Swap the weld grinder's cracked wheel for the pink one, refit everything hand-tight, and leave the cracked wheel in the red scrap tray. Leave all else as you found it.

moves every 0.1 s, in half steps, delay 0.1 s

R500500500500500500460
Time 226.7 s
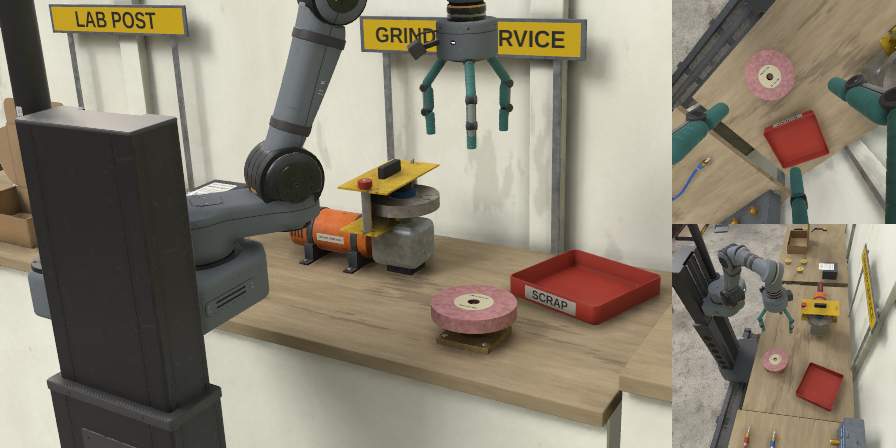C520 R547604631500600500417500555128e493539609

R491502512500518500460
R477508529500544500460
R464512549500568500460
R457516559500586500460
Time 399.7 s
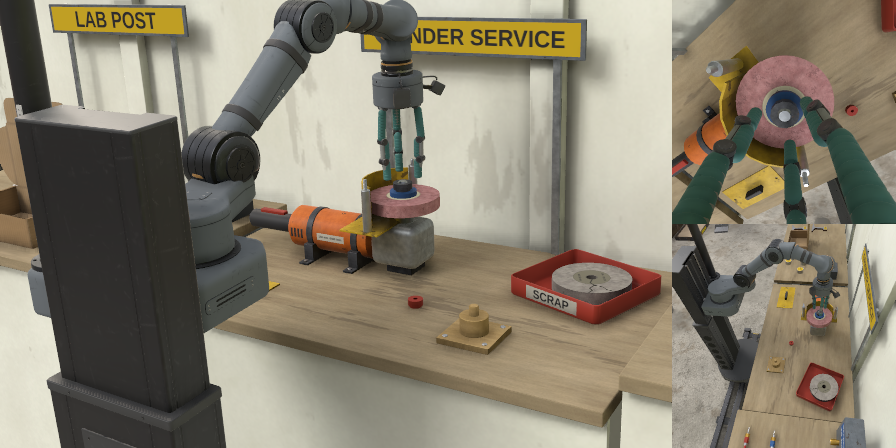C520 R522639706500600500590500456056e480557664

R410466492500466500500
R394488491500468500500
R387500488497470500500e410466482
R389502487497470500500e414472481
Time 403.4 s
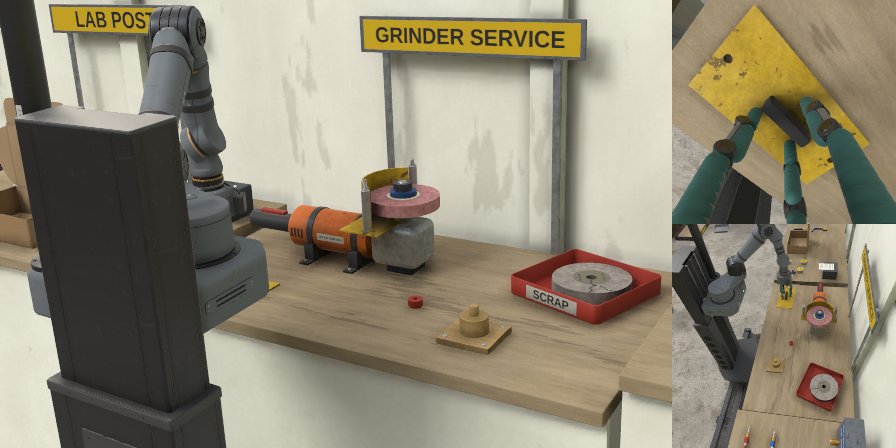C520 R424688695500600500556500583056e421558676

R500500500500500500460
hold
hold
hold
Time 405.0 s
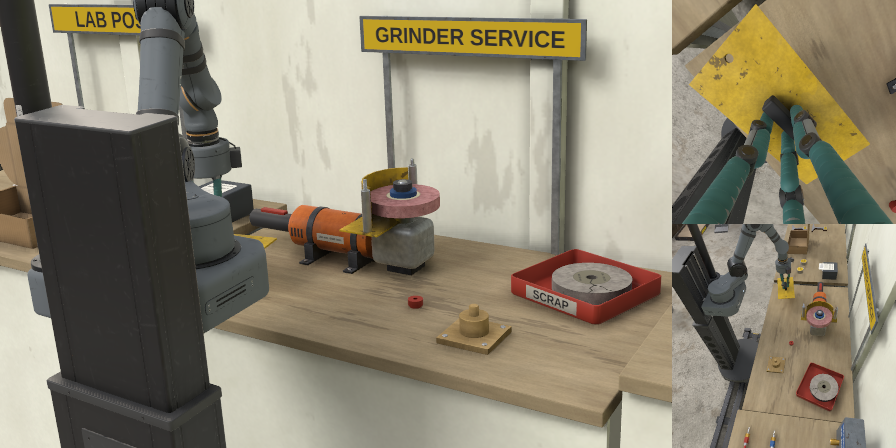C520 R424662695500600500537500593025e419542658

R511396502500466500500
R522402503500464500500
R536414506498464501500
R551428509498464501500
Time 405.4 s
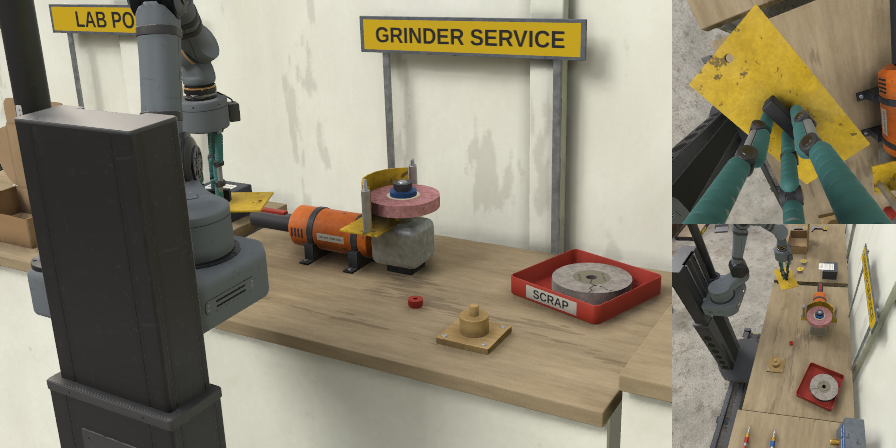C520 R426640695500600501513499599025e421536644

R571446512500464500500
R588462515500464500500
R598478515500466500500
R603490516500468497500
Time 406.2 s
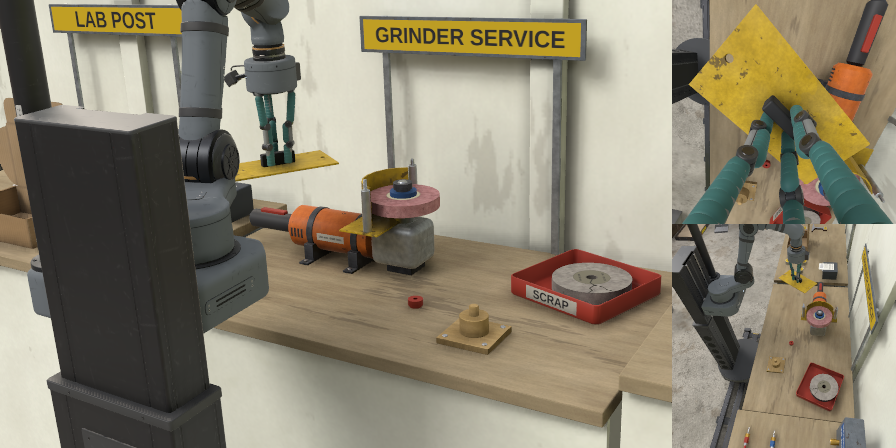C520 R463626701500600500462500593025e442537648

R605498515502470499500
R605498515502470499500
R605498515502470499500
R605498515502470499500
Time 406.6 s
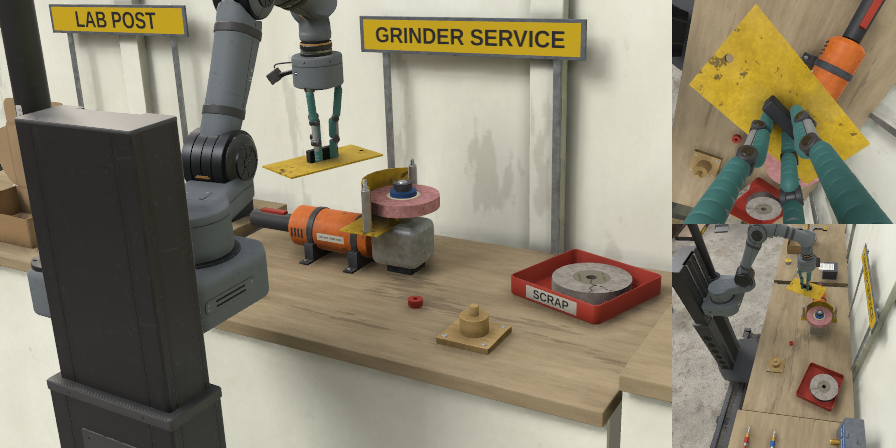C520 R485626704500600500442500582025e457541654

R603498516502468499500
R603500516502468499500
R591508513500472497500
R564520510502476499500
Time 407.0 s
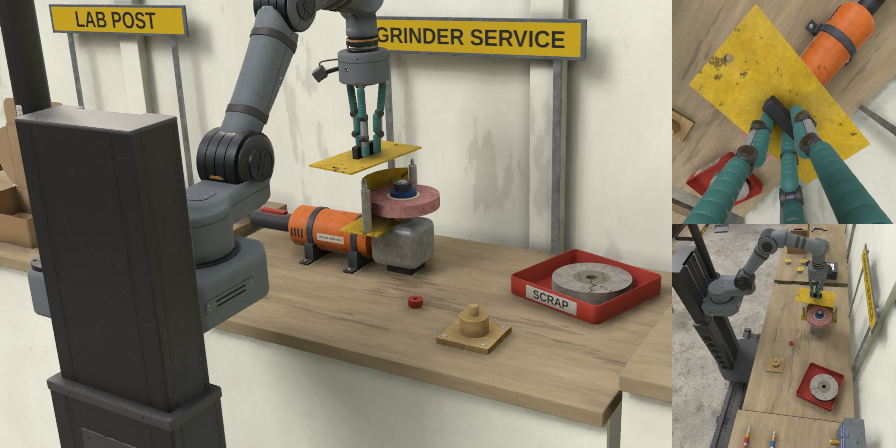C520 R508626708499600500425500566025e474548660

R532520506502482499500
hold
R498498501
hold
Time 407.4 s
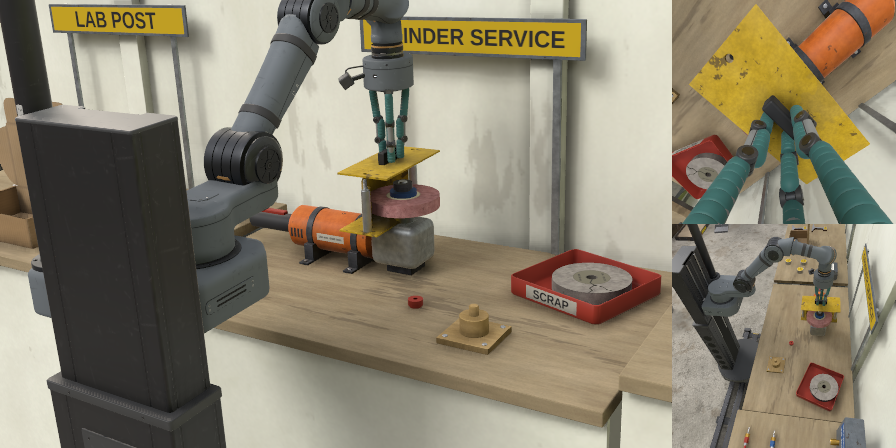C520 R517630709500600500417500556025e481553662

hold
R500504497
R498510497
R498512497
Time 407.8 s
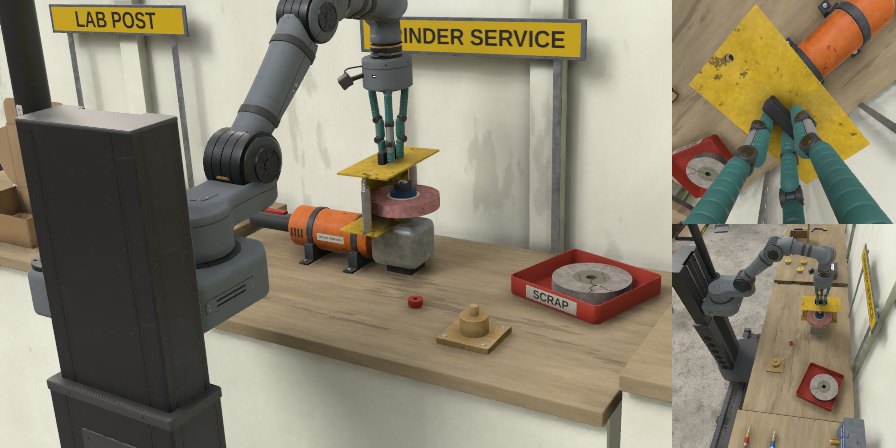C520 R517631709500600500417500556025e481553662

R499512498
R500512500
R500512500
R500514500
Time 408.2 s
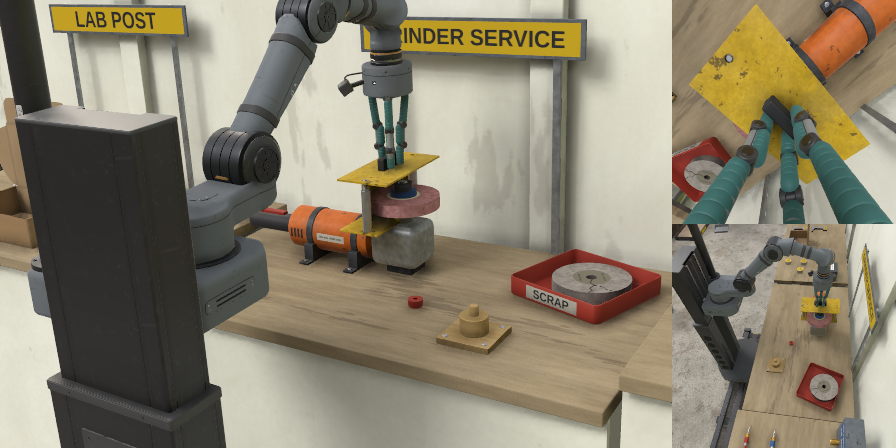C520 R517633709500600500417500556025e481553662

R500514500
R499514498500500500500
R499512498
hold
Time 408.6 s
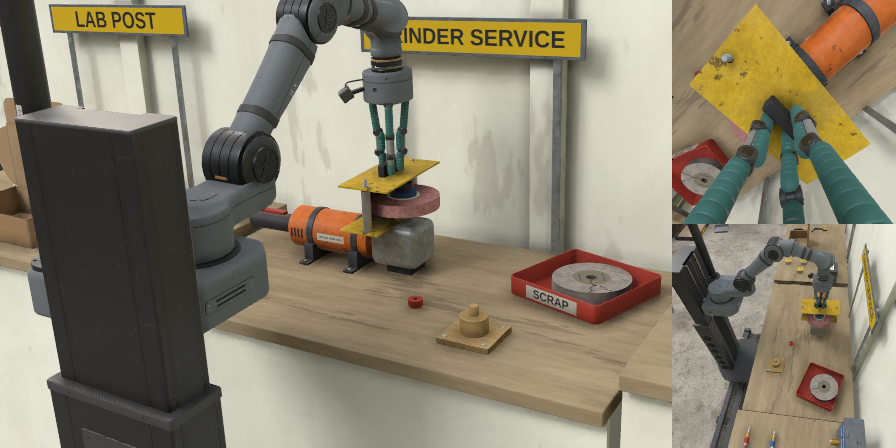C520 R517637709500600500417500555025e481553662

R500502500
hold
hold
R500498500500500500500
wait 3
R500500500500500500523
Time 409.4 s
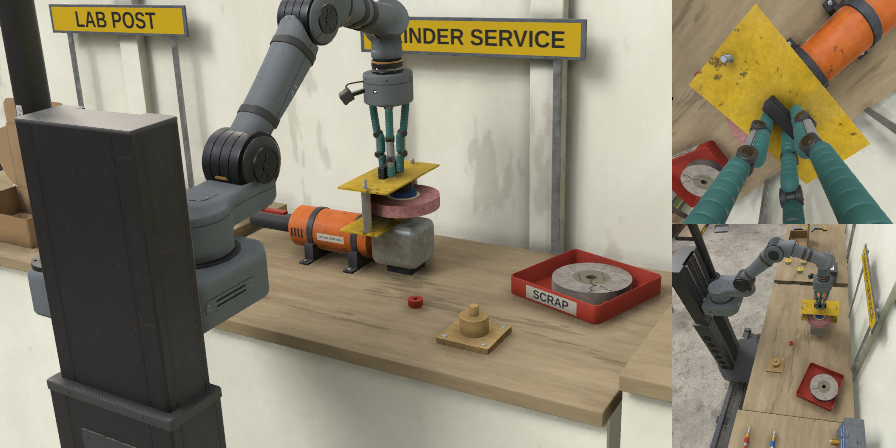C520 R517638708499600499417500555025e481554663

hold
hold
hold
hold
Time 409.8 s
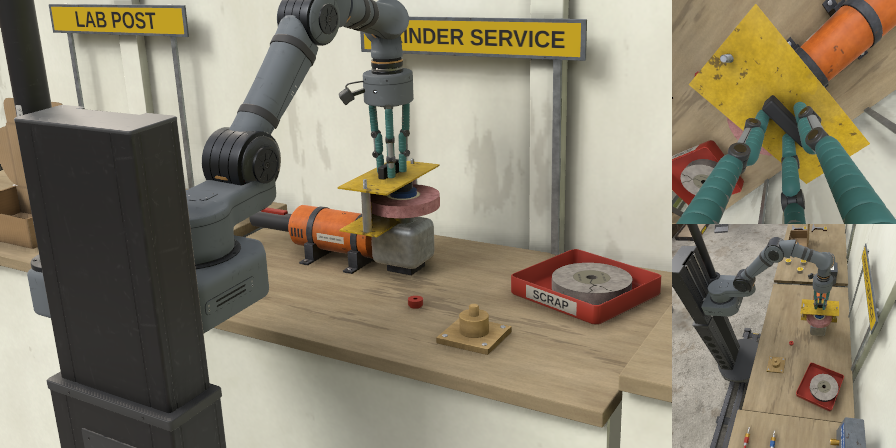C520 R517638708499600499417500555041e482554663

hold
R500488500502498499500
R500462500502494499500
R501446487500488500500
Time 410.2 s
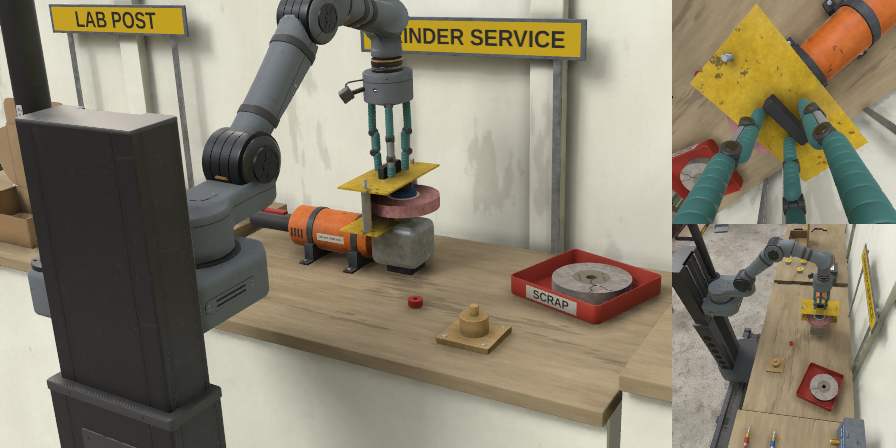C520 R517637709500600500416500555048e481553662

R505454459500476500500
R509474431500466500500
R511488410500462500500
R512496402498464501500
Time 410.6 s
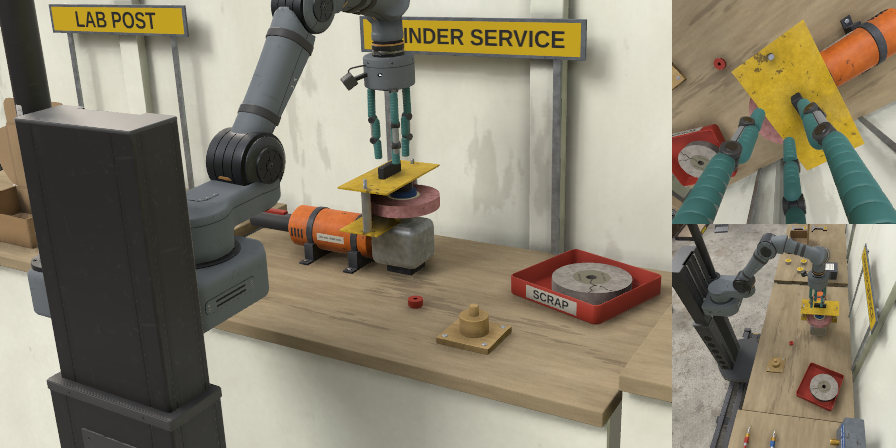C520 R518628698500600501407500537048e480547655

R511500400498464501500
R511506403497462500500
R511510410497464500500
R510518419498464501500
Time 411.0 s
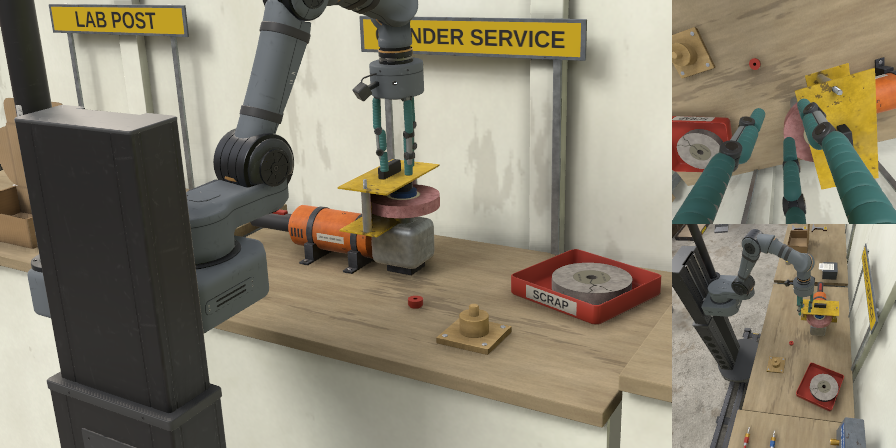C520 R520628677500600501400500510048e478540640

R510530429498462501500
R508540440497462500500
R506550454497464500500
R504560462500464500500
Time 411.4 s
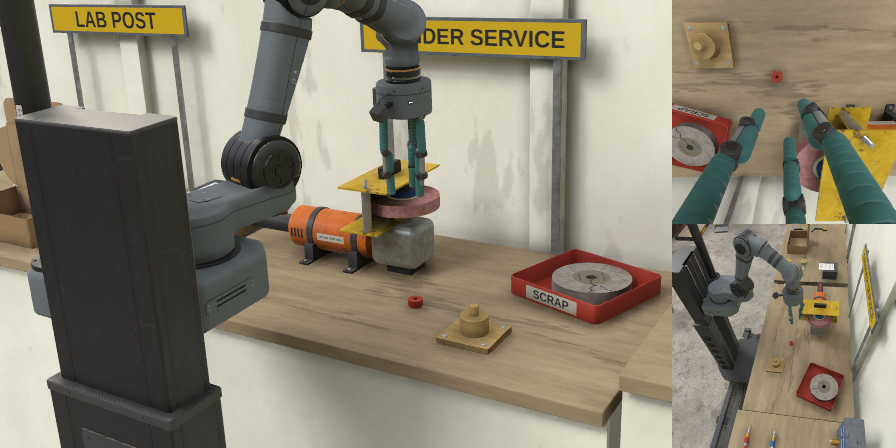C520 R522635662500600500402500482048e478537631

R504572472500464500500
R504582482499464498500
R502592493499464498500
R499598498500462500500
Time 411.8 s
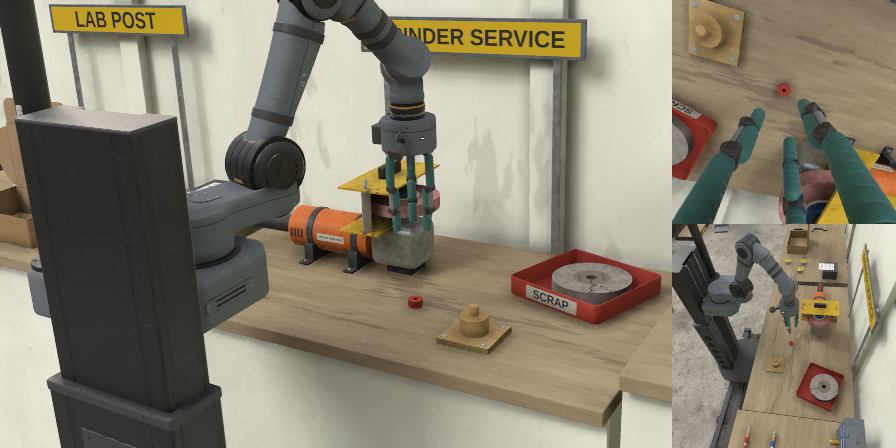C520 R523652657500600500410500456048e484539631

R500598500500462500500
R502592499500466500500
R501578502502472499500
R500556503500478497500
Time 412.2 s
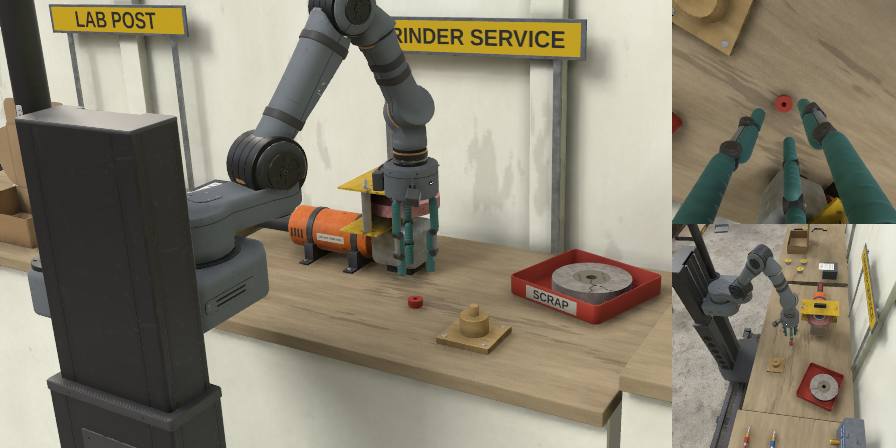C520 R523672657499600500425499433048e496547638

R500528500
hold
hold
hold
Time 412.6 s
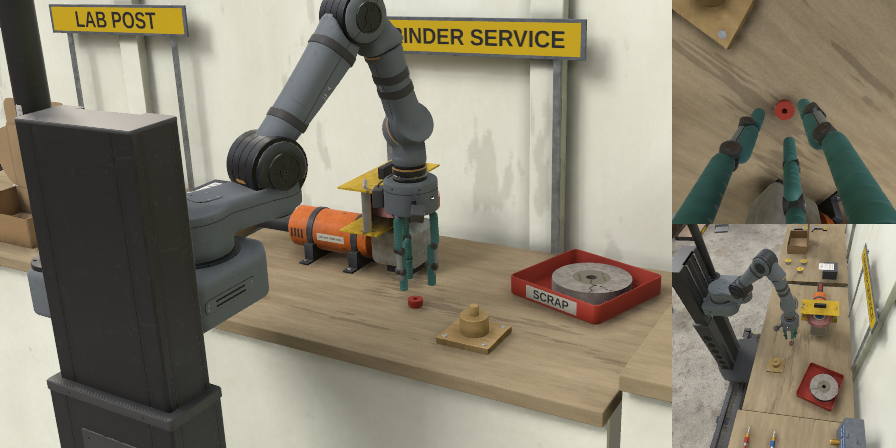C520 R523678657500600500430500428048e501551641

R498524501
R498548501
R501554502
R501544502
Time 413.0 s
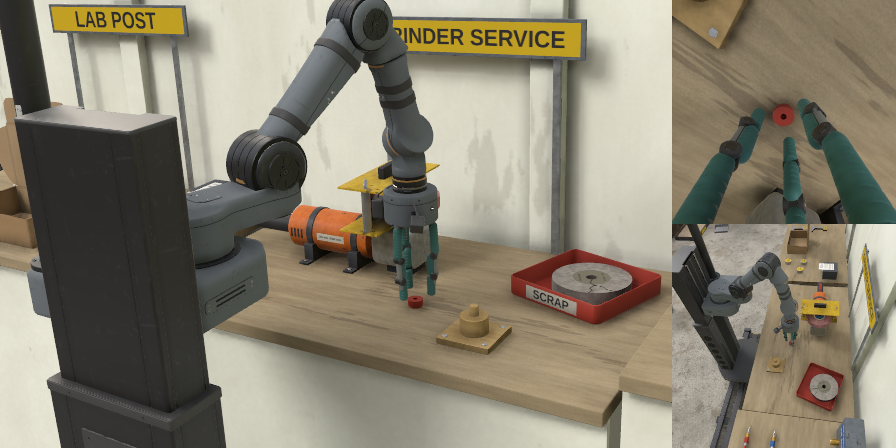C520 R523683657500600500430500428048e503555644

R500526500
hold
hold
hold
R500500500500500500475
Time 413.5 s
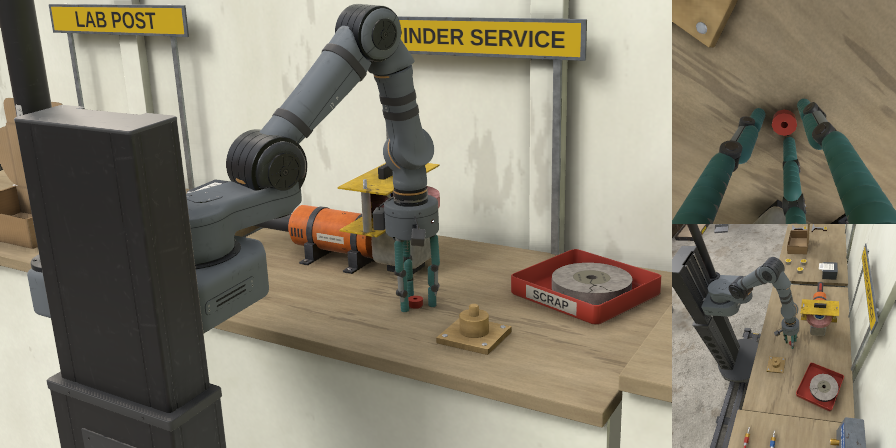C520 R523689657500600500430500428048e507559646

hold
hold
hold
hold
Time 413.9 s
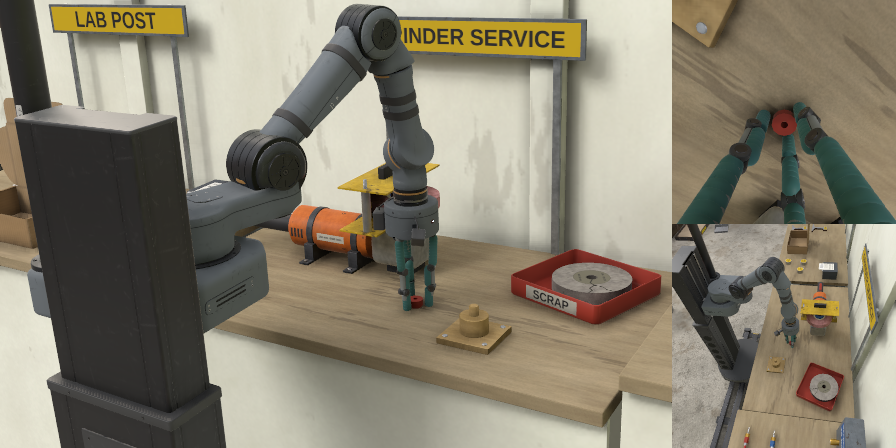C520 R523689657500600500430500428031e507559646

hold
hold
R500500500500500500495
R500496500500498500500
R500470500500494500500
